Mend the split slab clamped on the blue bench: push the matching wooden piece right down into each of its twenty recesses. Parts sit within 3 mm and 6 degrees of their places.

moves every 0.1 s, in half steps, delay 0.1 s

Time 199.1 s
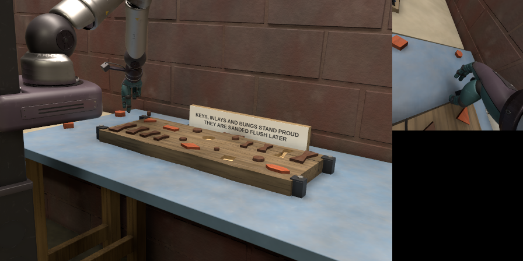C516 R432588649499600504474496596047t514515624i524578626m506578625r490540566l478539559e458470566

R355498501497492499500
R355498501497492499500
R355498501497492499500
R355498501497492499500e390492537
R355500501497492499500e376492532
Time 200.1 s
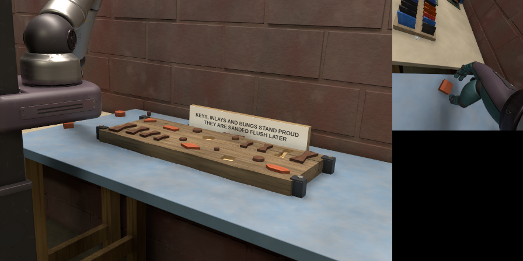C516 R381598650501600499465501594047t514516624i524578626m506578625r490540566l478539559e428477583

R495562498
hold
hold
hold
hold
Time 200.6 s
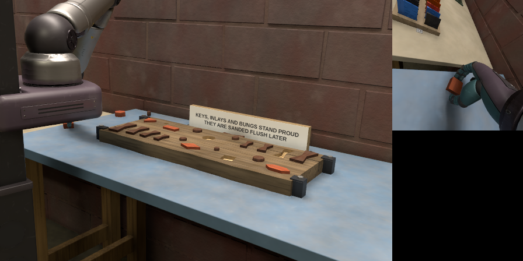C516 R380606650500600500465500594047t514516624i524578626m506578625r490540566l478539559e432485586

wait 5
Rt501505500i500495500m500495500
hold
Ri500495500m500495500
Rt500504500i500494500m500495500
Rt500504500m500495500
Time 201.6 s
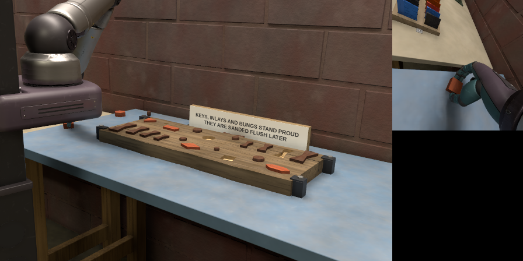C516 R380606650500600500465500594036t515520624i524572626m506572625r490540566l478539559e433485586

Rt500499500i500497500m500495500
Rt501511498i499495499m500495498r500500499l501500499
Rt502523494i499490497m500491496r500500497l501500497
Rt503533489i498486495m499487494
Rt503531490r500500497l501500497
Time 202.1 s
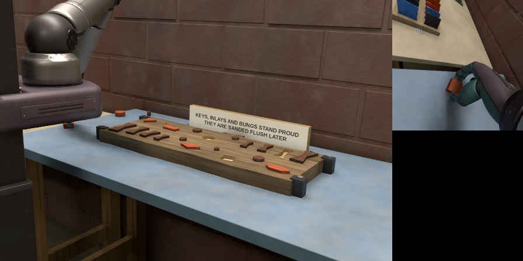C516 R380606650500600500465500594032t515522624i524569625m506569625r490540563l479539557e433485586

R501484497t503531490i498484496m499485495r500500497l501500498
R501458497l500500498
R509426490r500500497l500500498
R525400479
R548398462500504500500t502531490r500501497l500501498e505398439
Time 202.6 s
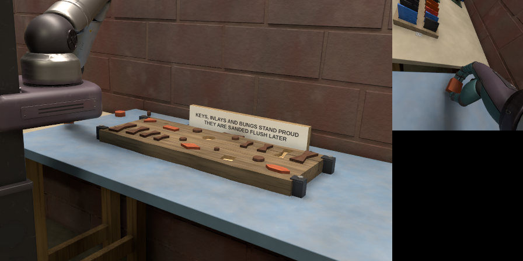C516 R382597650500600500465500594032t515522624i523569625m506569625r490540560l479539554e430476582

R572416444500510500500
R592446429498516501500
R606472420498518501500r500501499l500501499
R609488416500518500500
R610496414500518500500e615496435
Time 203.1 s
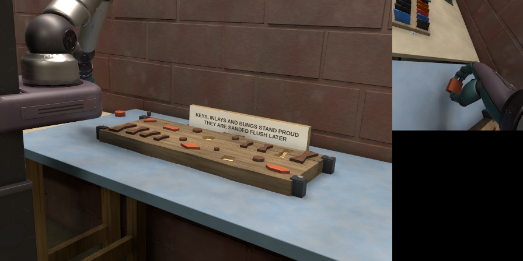C516 R400585636500600500474500597032t515522624i523569625m506569625r490541557l478541552e445464569

R610498414500518500500r500501499l500501499e610500431
R610500414500518500500
R610500414500518500500
R611500416500518500500r499501499
R613498415500518500500
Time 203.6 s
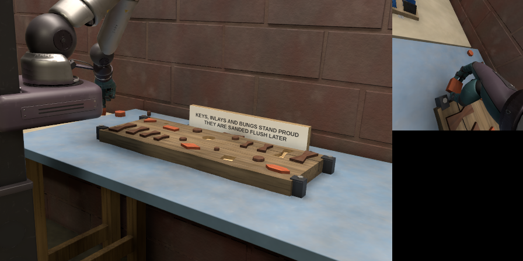C516 R423585619500600500487500599032t515522624i523569625m506569625r490542556l478542551e467463553

R613498415500516500500e569496398
R612498413500516500500e562496392
R610500414500516500500e556498390
R610498414500518500500e544496388
R611500416498518501500e537496386
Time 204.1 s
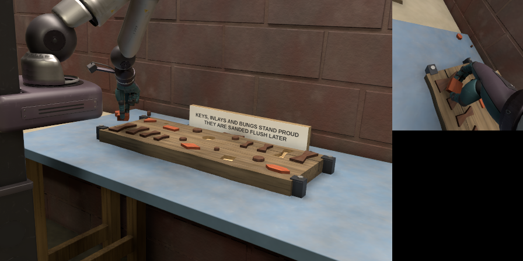C516 R446585602500600500499500600032t515522624i523569625m506569625r489543556l478542551e480463531

R613498415498518501500
R611500416498518501500
R611498416499518498500
R611500416499516498500
R613500415499516498500
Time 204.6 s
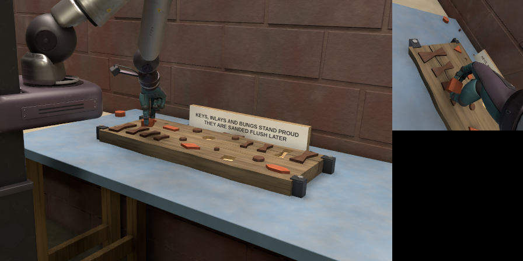C516 R469585585500600500511500599032t515522624i523569625m506569625r489543556l478542551e483462508

R613500415500518500500
R611498416500518500500
R609498416500518500500
R611498416500518500500
R611500416500518500500
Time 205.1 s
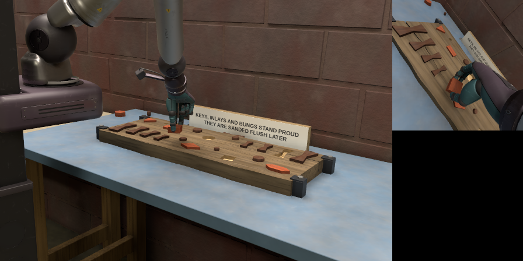C516 R492585568500600500524500597032t515522624i523569625m506569625r489543556l478542551e481462488

R611500416500518500500
R611498416499518498500
R609498416499516498500
R607498417499516498500e492510465
R599498424500516500500
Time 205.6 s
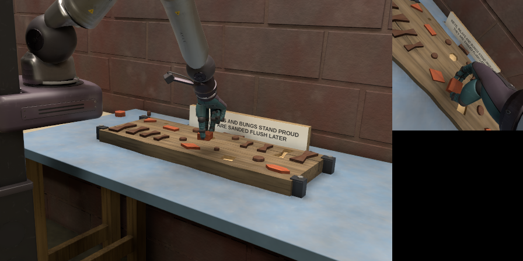C516 R515585551500600500535500594032t515522624i523569625m506569625r489543556l478542551e479465477

R587498432500514500500
R564498453500510500500
R536498471
hold
hold
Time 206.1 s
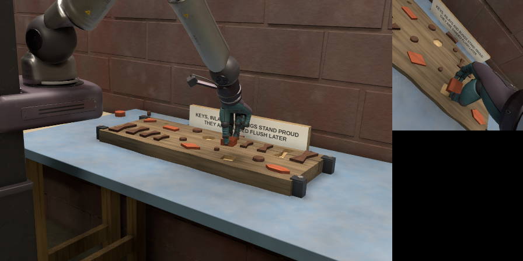C516 R528585542500600500542500591032t515522624i523569625m506569625r489543556l478542551e479466474

hold
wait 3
R495500504
hold
hold
hold
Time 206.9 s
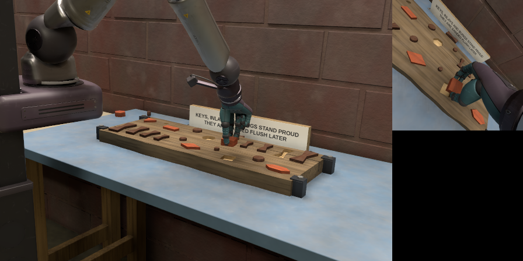C516 R528585542500600500542500591032t515522624i523569625m506569625r489543556l478542551e479466474

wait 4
R498518501
R496538501502502499500
R496552501
R497550499
R497540499
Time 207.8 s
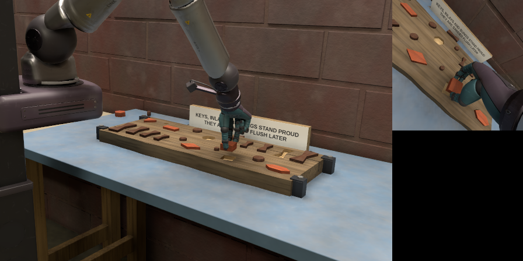C516 R527591542500600500542500591032t515522624i523569625m506569625r489543556l478542551e483473472

R497532499
R497530499
R498530501
R496524501
hold
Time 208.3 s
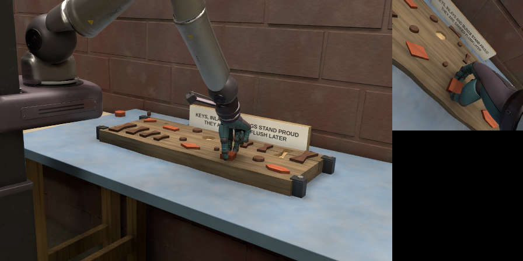C516 R528596542500600501543499590032t514522624i523569625m506569625r489543556l478542551e485477471

hold
R497522499
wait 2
R498510501t502516496i499492498m500492497
R498500501t499500500i500499500m500499500
R498496501t500498500i500502500m500502500
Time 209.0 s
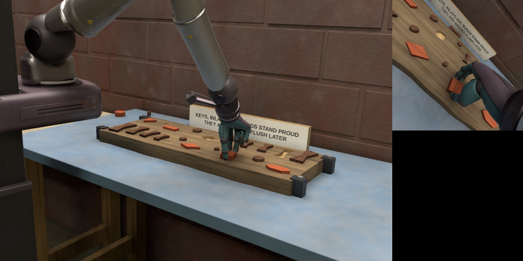C516 R528596542500600500543500590032t514521624i523569625m506569625r489543556l478542551e485477472

R498492501t500497500i500505500m500504500
R497478499t500496500i500507500m500507500r500499502l500499501
R499464503t501497500r501497503l501498505
R502464512t501499500m500503500r500498506l500499503
R509472526t501501500r500499504l501499505
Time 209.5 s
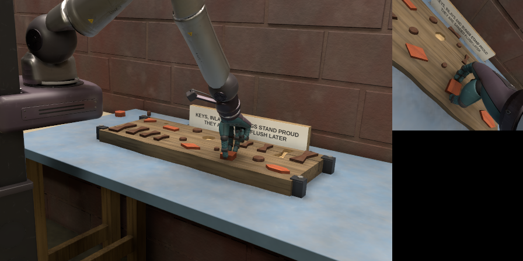C516 R528593543500600500542500591045t515516624i523576625m506576625r490540558l478541554e483473473

R514488540r500500503l500500503
R517498545r500500502
R512510530r500500502l500500502
R505520513r500500502
R497526499r500500502
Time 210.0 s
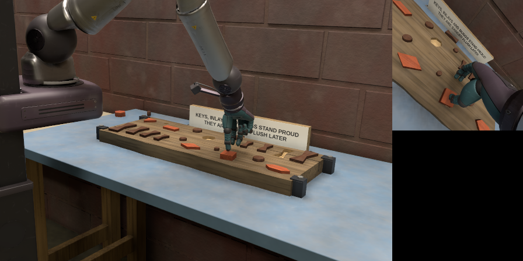C516 R531592550500600500542500591044t515517624i523576625m506576625r490540563l478540558e486473479

R494530496r500500502
R495536498l501499501
R495544498t499501501
hold
R495534498
